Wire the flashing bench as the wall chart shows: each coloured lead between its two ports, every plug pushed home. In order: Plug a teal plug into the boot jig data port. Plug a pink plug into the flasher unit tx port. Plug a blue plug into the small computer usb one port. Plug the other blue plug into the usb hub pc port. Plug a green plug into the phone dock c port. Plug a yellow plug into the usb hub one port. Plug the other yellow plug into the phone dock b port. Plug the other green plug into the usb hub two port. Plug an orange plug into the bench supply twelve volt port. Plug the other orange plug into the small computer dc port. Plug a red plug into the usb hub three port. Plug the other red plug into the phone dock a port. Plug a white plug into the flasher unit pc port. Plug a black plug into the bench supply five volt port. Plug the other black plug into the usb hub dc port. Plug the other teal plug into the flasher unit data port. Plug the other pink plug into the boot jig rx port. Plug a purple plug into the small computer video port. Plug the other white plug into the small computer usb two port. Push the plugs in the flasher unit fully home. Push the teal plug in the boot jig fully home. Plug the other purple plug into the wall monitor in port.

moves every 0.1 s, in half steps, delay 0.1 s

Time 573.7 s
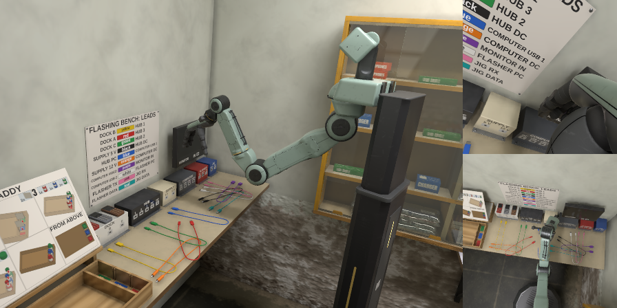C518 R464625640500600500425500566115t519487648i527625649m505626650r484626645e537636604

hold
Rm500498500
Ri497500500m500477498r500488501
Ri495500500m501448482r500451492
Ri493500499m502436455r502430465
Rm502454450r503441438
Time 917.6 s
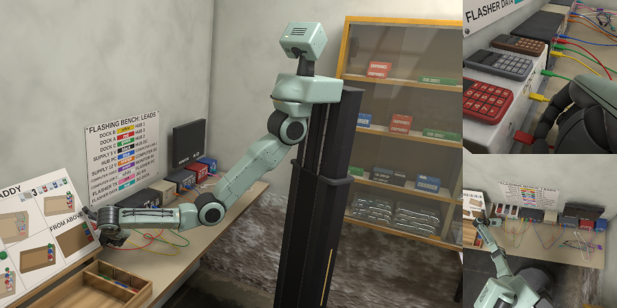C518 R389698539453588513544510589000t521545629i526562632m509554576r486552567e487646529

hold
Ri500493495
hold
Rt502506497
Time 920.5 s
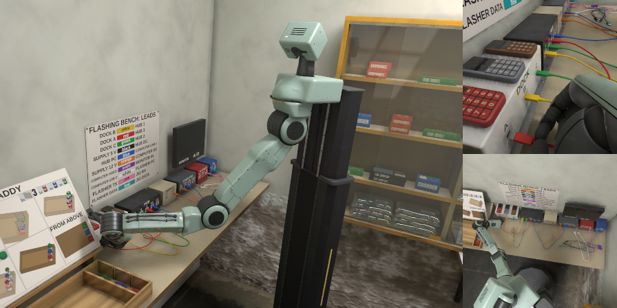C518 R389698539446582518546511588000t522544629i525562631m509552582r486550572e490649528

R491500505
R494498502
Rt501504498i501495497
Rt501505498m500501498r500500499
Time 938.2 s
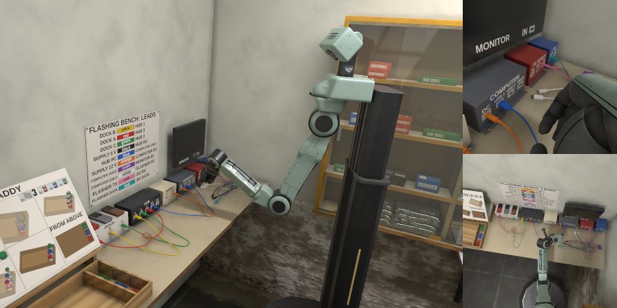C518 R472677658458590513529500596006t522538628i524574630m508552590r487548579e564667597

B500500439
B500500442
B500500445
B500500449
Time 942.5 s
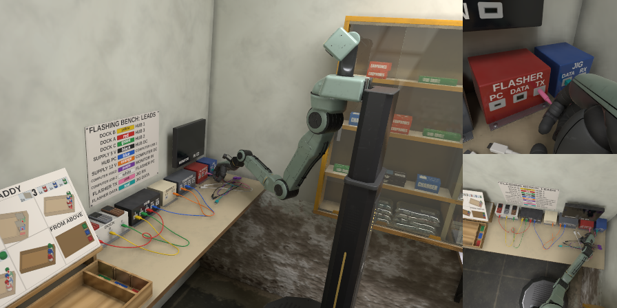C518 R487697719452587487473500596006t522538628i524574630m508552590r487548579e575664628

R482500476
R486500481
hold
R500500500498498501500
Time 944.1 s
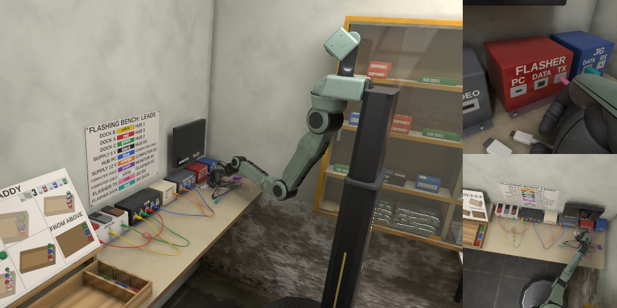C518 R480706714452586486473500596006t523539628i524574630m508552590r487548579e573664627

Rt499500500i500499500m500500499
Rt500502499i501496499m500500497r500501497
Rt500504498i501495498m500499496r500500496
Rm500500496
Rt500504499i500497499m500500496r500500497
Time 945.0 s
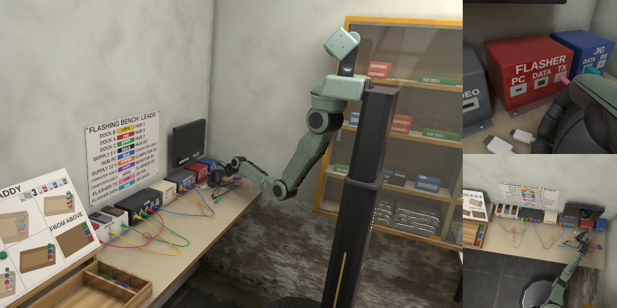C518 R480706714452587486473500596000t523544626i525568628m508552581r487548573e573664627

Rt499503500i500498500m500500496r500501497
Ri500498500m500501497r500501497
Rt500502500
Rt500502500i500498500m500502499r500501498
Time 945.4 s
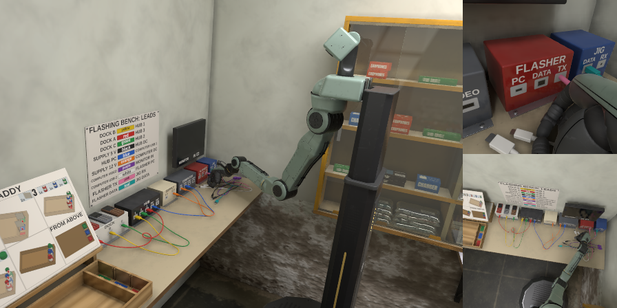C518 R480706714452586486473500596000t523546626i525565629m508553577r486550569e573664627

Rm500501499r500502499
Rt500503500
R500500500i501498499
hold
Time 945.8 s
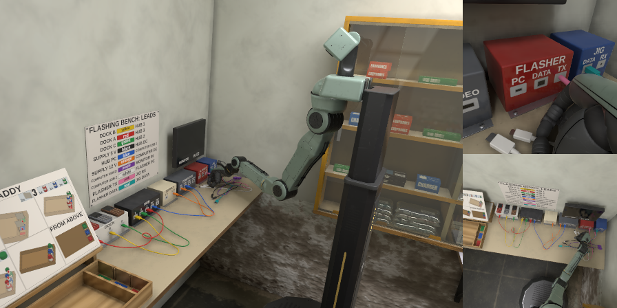C518 R480706714452586486473500596000t523547627i525565629m508554576r486552568e573664627

Rt500503499i501497499
Ri500497499
hold
R500502500t500501500i500498500m500500501
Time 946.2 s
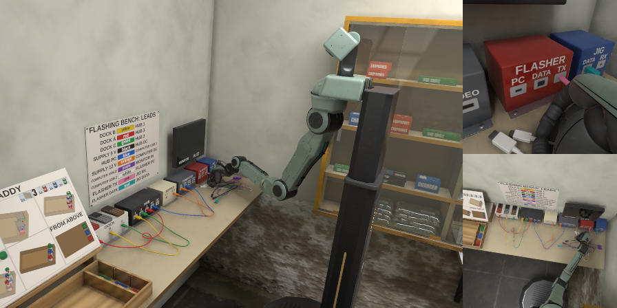C518 R480706714452587486473500596000t523547627i525565630m508554576r486552568e573664627

R500504500i500499500m500499503r500499502
R499506498m500499504r500498503
R499508498t499502500i500498499
Rm500500501
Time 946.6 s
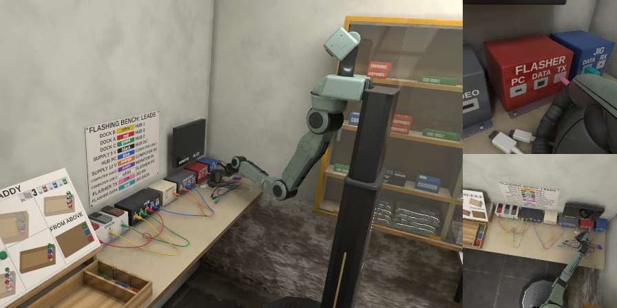C518 R480706714452586486473500596000t523547627i525565630m508553579r487550570e573664627

Rt500503499i501497498m500500499r500501499
Rm500501498r500501498
R499506498t500504499i501496498m500501497
R499498498r500501498
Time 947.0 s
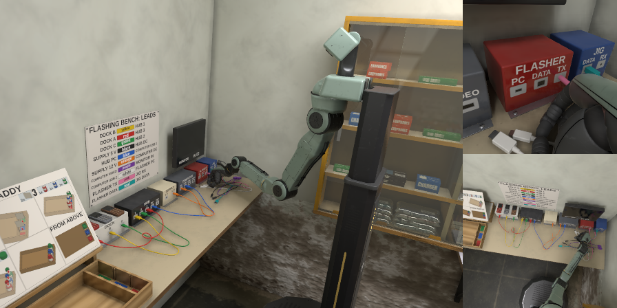C518 R480706714452586486473500596000t523547627i525565630m508554578r486551569e573664627

R500488500
R498472501t500503499i500496498
R500458500502502499500t500502499i500498499m500500501r500499501
R503464497502516499500t500501499m500499503r500499502
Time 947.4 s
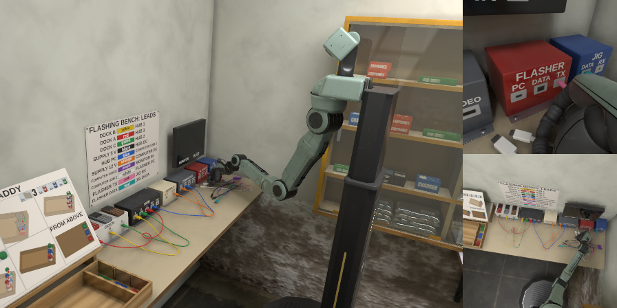C518 R480702714452587486473500596000t523547628i525565630m508554576r486552568e573664627

R507476494502532499500m500499504r500499503
R512482492502540499500t500502499
R514484492503542497500t500503499i500497499m500500501
R516488489503542497500m500500499r500500499
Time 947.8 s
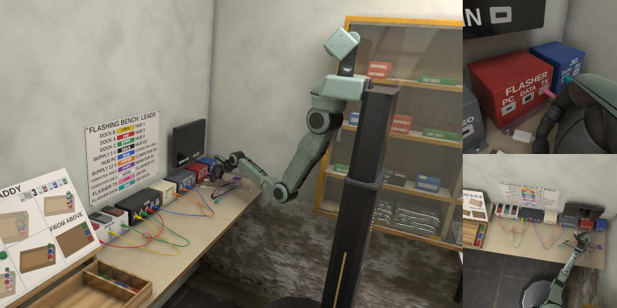C518 R482696713451587499497499600000t523547628i525565630m508553580r486551570e573666622

R516488491501542498500t500504498i501496498m500501497r500500498
R516490491501542498500i501495498r500501498
R512492492501540496500t500505498m500501498r500501498
R501502498501540496500
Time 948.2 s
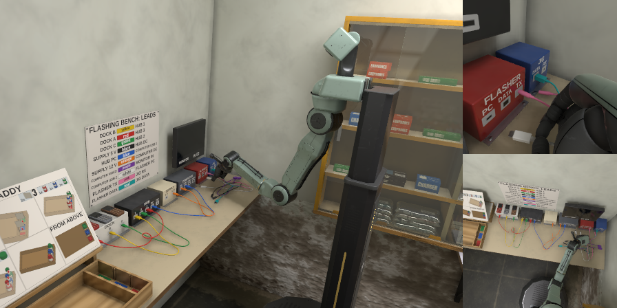C518 R486694712454588516528497596000t522547628i525565631m508554577r486551569e572666618

R490510503501538496500i501495497m500500499
R490510503501524498500
hold
R500500500499502498500
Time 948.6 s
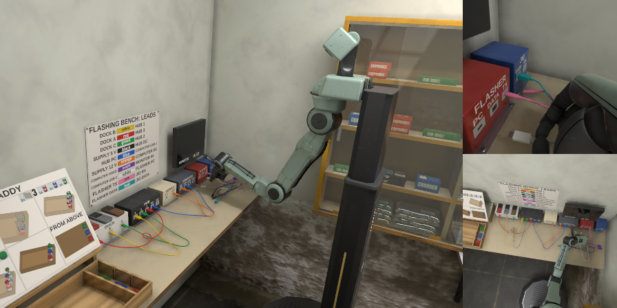C518 R485695713460588526548496588000t522547629i525565631m508554576r486552568e565664619

Rt500503499i500497498m500500501r500500501
Rt500502499m500499503r500499502
Rm500499504r500499503
Rr500499503
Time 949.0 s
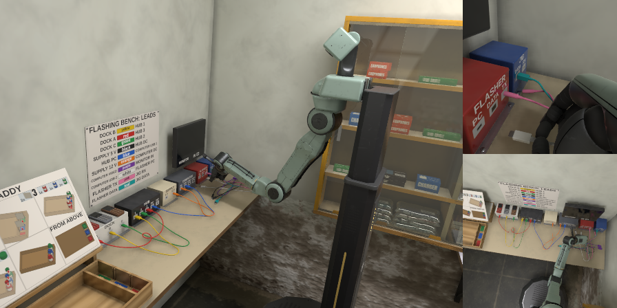C518 R485695713461588526548496587000t522547629i525565631m508553578r487551569e564664619

Rm500500502
R497500503497500503500
R482504510490502507500
R470506513484504511500
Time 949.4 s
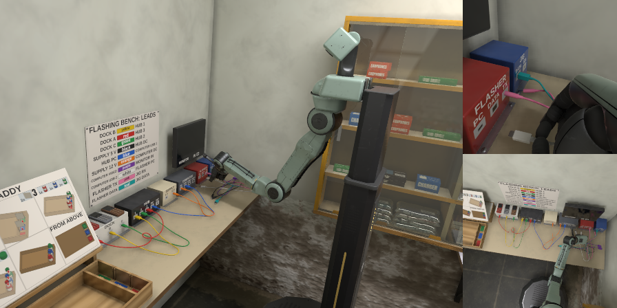C518 R484695713460588524549498587000t522547629i525565631m508553581r487550571e564664620

R467506514483504513500m500500501r500499501
R470504513487504512500t501503498
R478502511493502506500t501504498i501496498m500500499r500500499
R485500506i501497498m500500498
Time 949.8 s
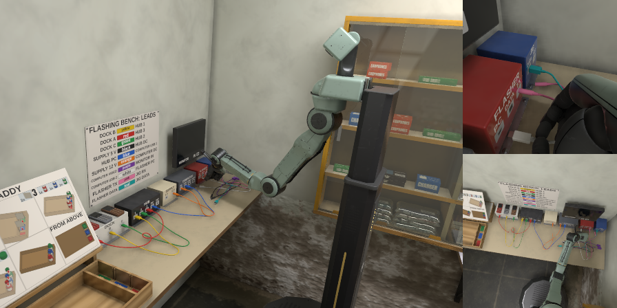C518 R477697716453587516551512585000t522547628i525565631m508553581r487550572e559660625

R493498504t500502499m500500499
Ri500497499m500500501r500500501
hold
hold
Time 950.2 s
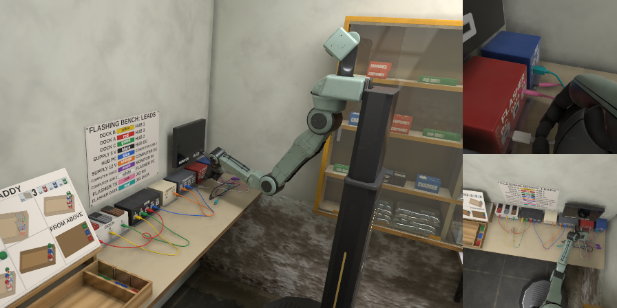C518 R476696716453587516551512585000t522547628i525565631m508553580r487550571e557659627

hold
R498502499504506493500
R495500497508510485500
R493498498507506489500m500500501
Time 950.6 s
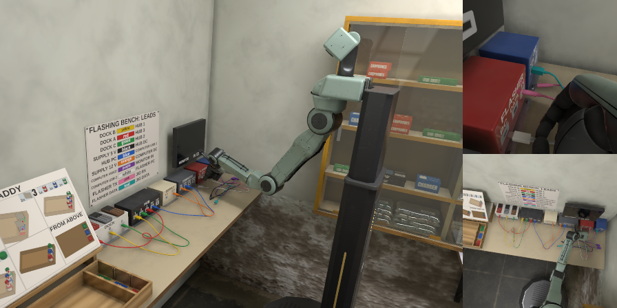C518 R476697716457588519554508584000t522547628i525565631m508553581r487550572e556658627

hold
R495500504
R490500507
R491500505
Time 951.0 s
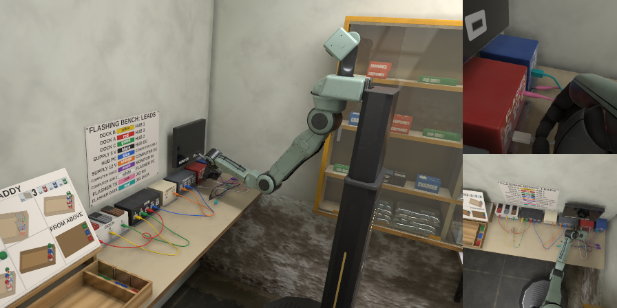C518 R475697717460589522555505583000t522547628i525565631m508553582r487550572e554657627

Rt501503499i501497498
Ri501496497m500500499
Rt501504498m500500498r500500499
Rt501505498i501495497m500500497r500501497
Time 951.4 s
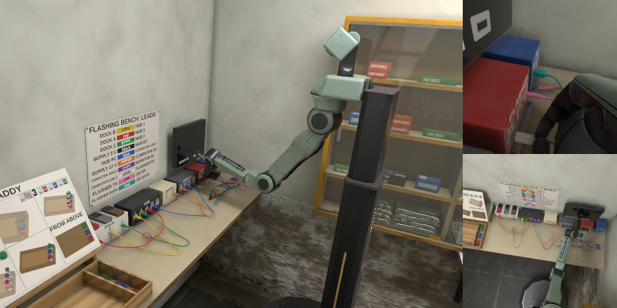C518 R474697717460589522555505583000t522547628i525565632m508553581r487550572e553656627

Rt501504498m500500497
hold
hold
Rt501505498m500501499
Ri501494497r500500499
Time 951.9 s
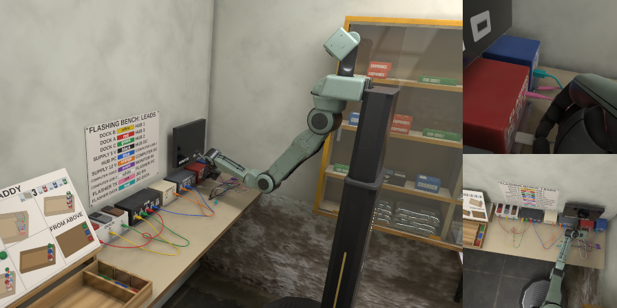C518 R474697717460589522555505583000t522547628i525566632m508553578r486551569e553656627

Rm500501498
Ri501494496r500501499
hold
hold
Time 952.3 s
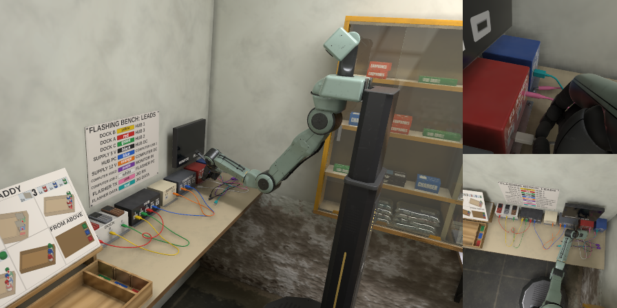C518 R474697717460589522555505583000t521548628i525566632m508554576r486552568e553656627

R498500501
hold
hold
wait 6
R492498502507504489500t502506497i502493495
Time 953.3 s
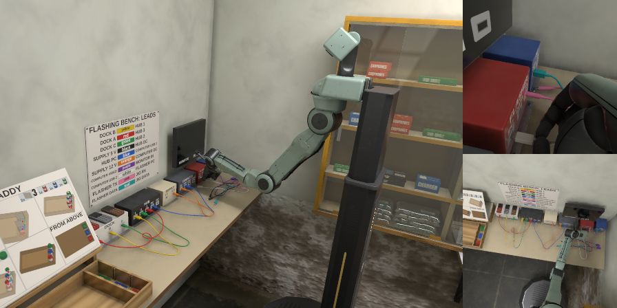C518 R474697717460589522555505583000t521548628i525566632m508554576r486552568e553656627

R486496502513506481500t502508496i502490494
R486496502509504487500
R488498502t502508496
hold
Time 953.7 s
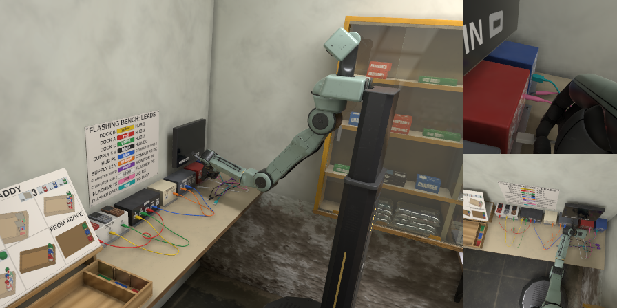C518 R474696717468591528558495582000t521549628i524566632m508554576r486552568e549654627

hold
R499500498
R509500495t502507497i502490494r500500499
R511502495t502506498i502491495
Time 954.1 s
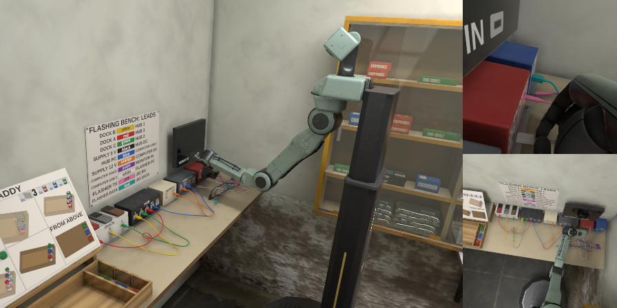C518 R474696717468590528558495582000t521549628i524566632m508554576r486552568e549654627

Rt502504499i501494497
Rt502502499i501496497m500500501r500499501
Rt501502499m500499502r500499503
Rm500499503r500499503
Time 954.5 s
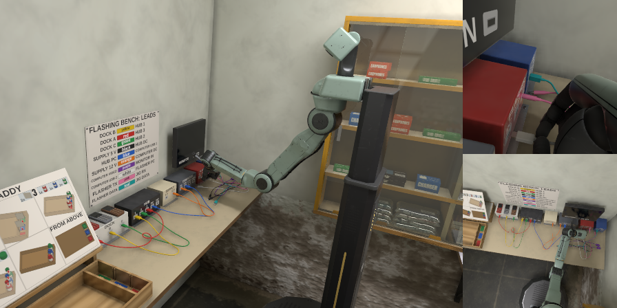C518 R475696717468590528557495582000t522548628i525566632m508554576r486552567e551655626

Rm500499503r500499503
Rm500500503
Rr500499502
Rm500500502
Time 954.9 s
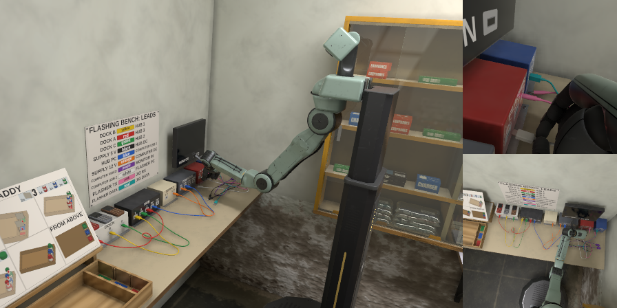C518 R475696717468591528557495582000t522548628i525566631m508553580r487550571e551655626

hold
hold
hold
hold
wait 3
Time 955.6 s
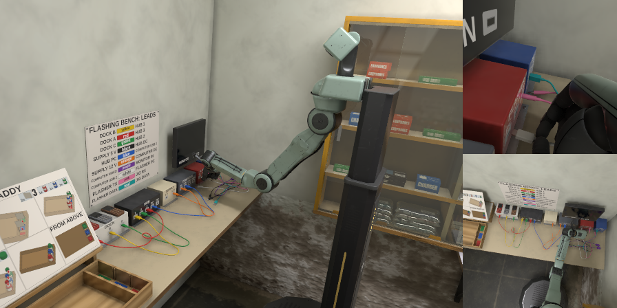C518 R475696717468591528557495582000t522548628i525566631m508553581r487550572e551655626

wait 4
R498500501502490493500
R496502501504482486500
R498502501503488491500
R498500501
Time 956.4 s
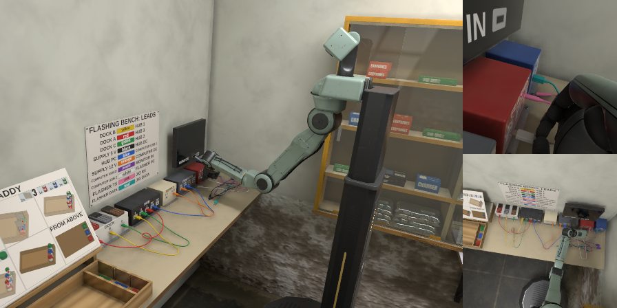C518 R475697717471592527551491585000t522548628i525566631m508553581r487550572e551656626

R495498504
R490498507
R491500505
hold
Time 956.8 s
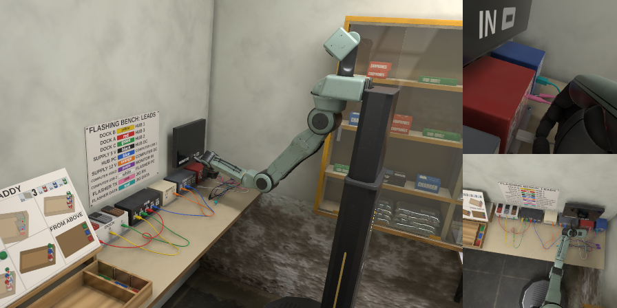C518 R474697717472592527550490586000t522548628i525566631m508553581r487550572e550655626

Rt501503499
Rt501504498i501495498m500500499r500501499
Rm500500497r500501498
Rt501505498i501494498r500501497
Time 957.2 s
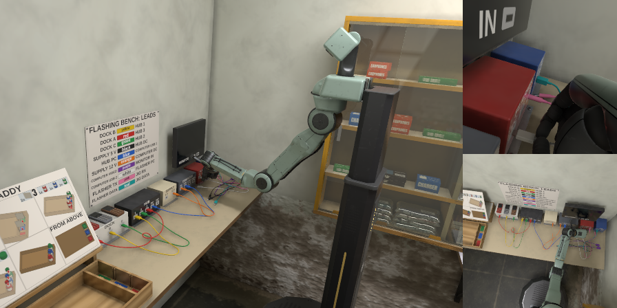C518 R474697717472592528550490586000t522548628i525566631m508553581r487550572e550655626

Ri501494497m500500497r500501497
Rm500501497
hold
Rr500500499
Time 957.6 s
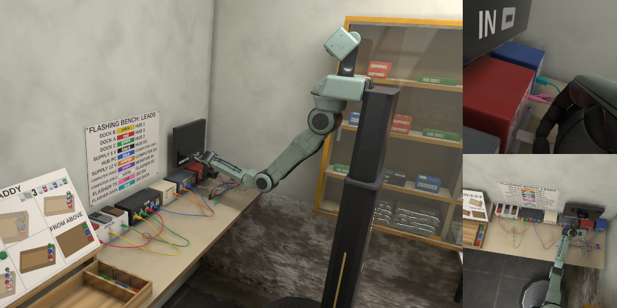C518 R474697717472592528550490586000t522548629i525566631m508553577r486551568e550655626

hold
hold
hold
hold
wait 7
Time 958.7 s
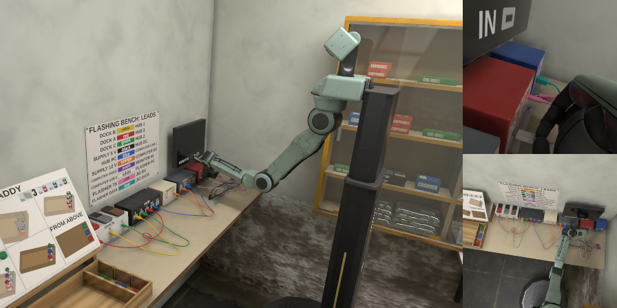C518 R474697717472592528550490586000t522548629i525566631m508554576r487551568e550655626

hold
hold
hold
hold
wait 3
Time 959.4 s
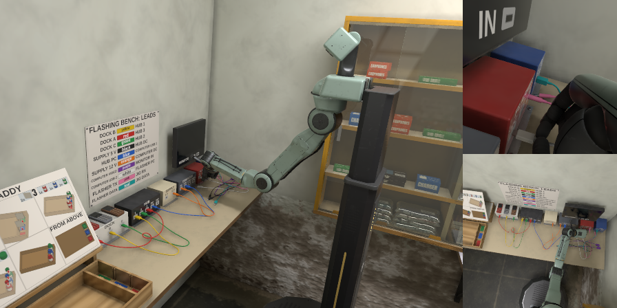C518 R474697717472592528550490586000t522548629i525566631m508554576r487551568e550655626

R489498505t501507497i501493497
R487498506t502509495i502491495
hold
hold
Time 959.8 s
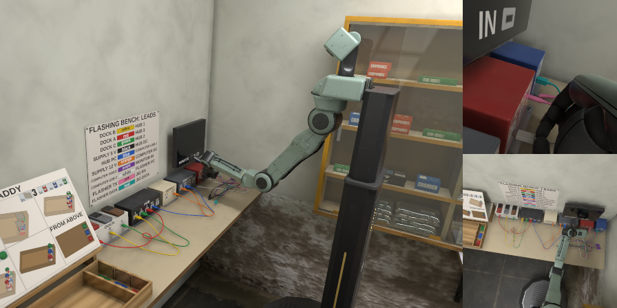C518 R474697717472592528550490586000t522548629i525566631m508554576r487551568e550655626

R498500501
R509500495t502508496i502492496
R509502495t501507496i501492496
Rt501505498i500495498
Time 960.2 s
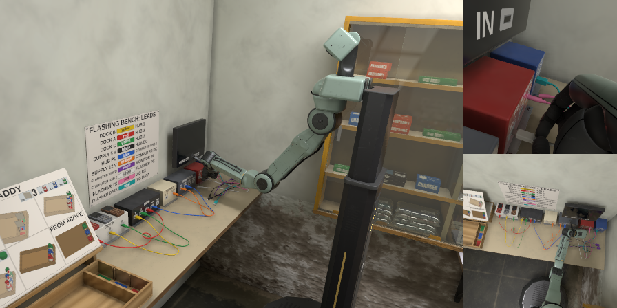C518 R475697717471592528550490586000t522548629i525566631m508554576r487551568e551656626

R502500499t501503498i500497498m500500501r500500501
Rm500499502r500499502
Rm500499503r500499503
Rm500499503r500499503
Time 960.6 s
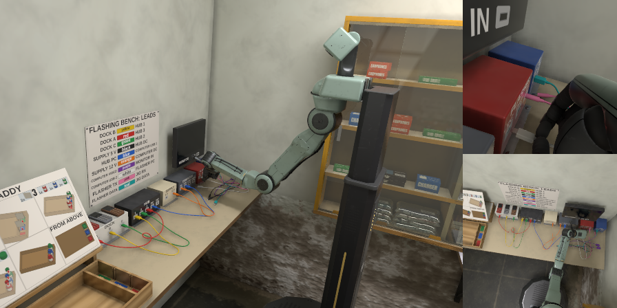C518 R475697717471592528550490586000t522547629i525565631m508554577r487551568e552656625

Ri500497499m500500503
hold
Rr500500501
hold
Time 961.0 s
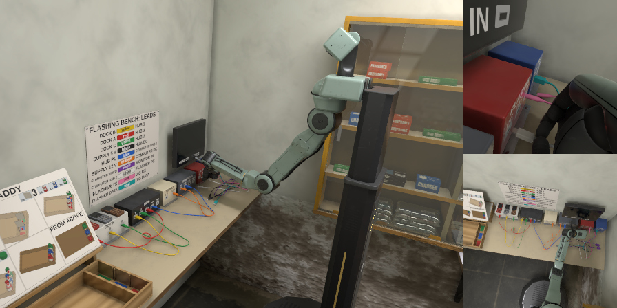C518 R475697717471592528550490586000t522547628i525565631m508553581r487550571e552656625

hold
hold
hold
hold
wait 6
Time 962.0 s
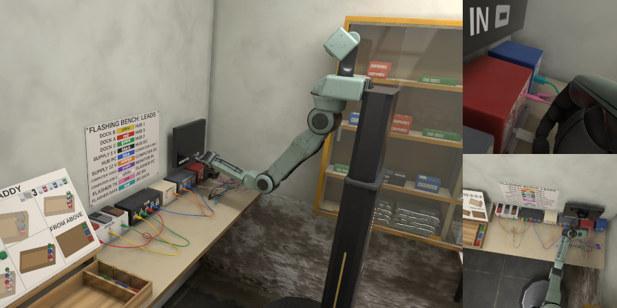C518 R475697717471592528550490586000t522547628i525565632m508553581r487550572e552656625

hold
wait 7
R503498497505496490500
R505496496513494481500t500503499m500500501
R505498494517494478500
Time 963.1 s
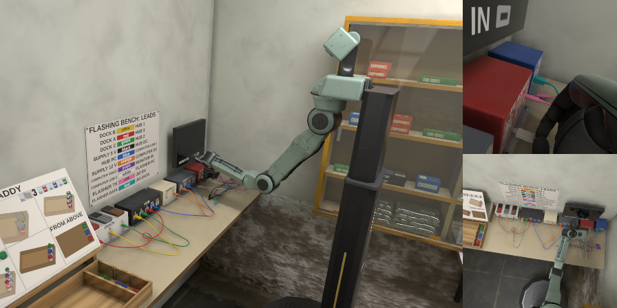C518 R476697717474592529549487586000t522547628i525565632m508553581r487550572e552656625

R503498497515494481500
R496498501509496489500
R491500505503500495500
R493500504
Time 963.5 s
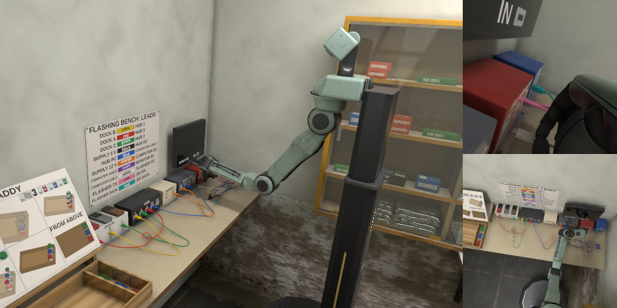C518 R477696716484591538542472586000t522548629i525565632m508553582r487550572e550656623

R496500501
hold
hold
R499498502499500502500
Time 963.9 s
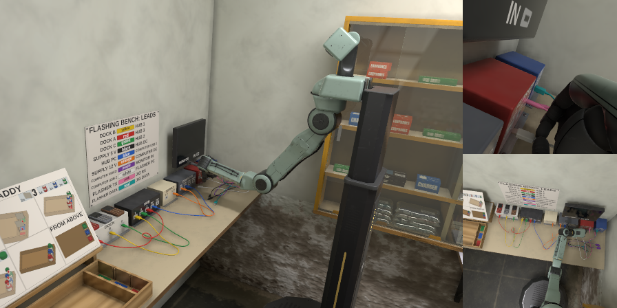C518 R476696717485591538543471586000t522548629i525566632m508553582r487550572e549655624

R499500504497502503500
hold
R498500501498500501500
R494498502
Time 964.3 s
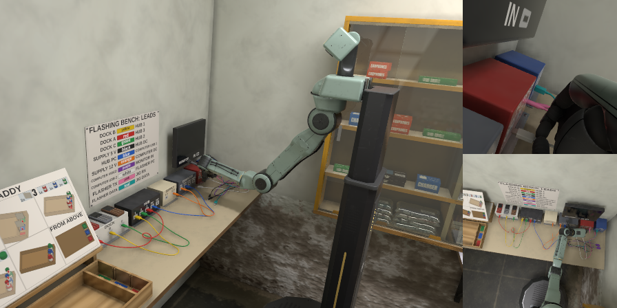C518 R475696718484592536544473586000t522548629i525566632m508553582r487550572e549655624

R489498505
hold
Ri501496497
Rt501503498i501495497m500500499
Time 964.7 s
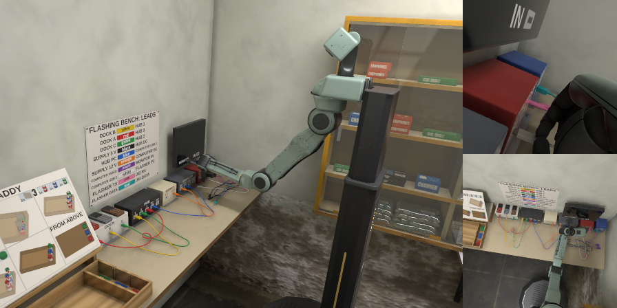C518 R474696718484592536544474586000t522548629i525566632m508553582r487550572e548654625

Rt501504498m500500498r500500498
Rt501505498i501494497m500500497r500501497
R502500499i501493496m500500497
R509500495m500501497r500501498
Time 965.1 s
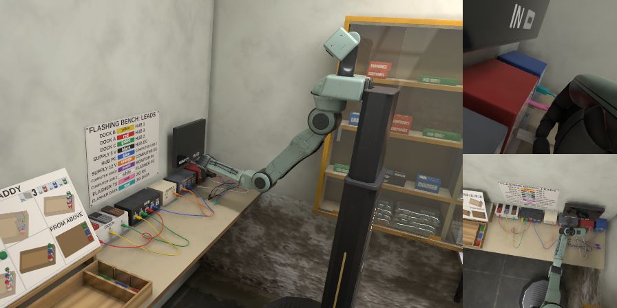C518 R474696718484592536544474586000t522548629i525566632m508553580r487550570e548654625

R509500495i501494497r500501498
Rt501503498i501496497r500500499
Ri501497498m500499501r500499501
Rm500499503r500499503
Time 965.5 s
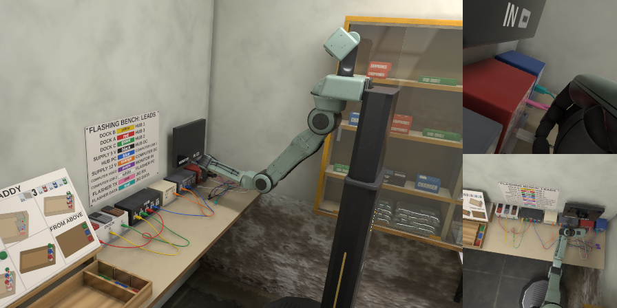C518 R476696717484592536543474586000t522547629i525565632m509554577r487552568e549655624

Rt500503499m500499504r500499503
Rr500499503
hold
hold
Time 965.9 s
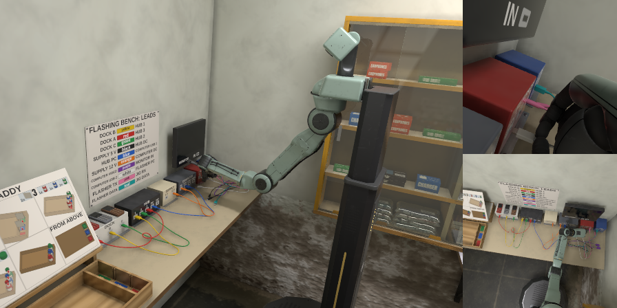C518 R476696717484592536543474586000t522547629i525565631m509553581r487550571e549655624

hold
hold
hold
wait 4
R500506500497506509500
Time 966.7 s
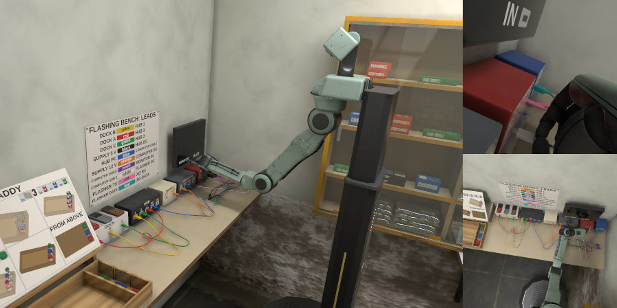C518 R476696717484592536543474586000t522547629i525565631m508553581r487550572e549655624

R500508500494510516500
R498506501495508512500
R498502501
R493500504
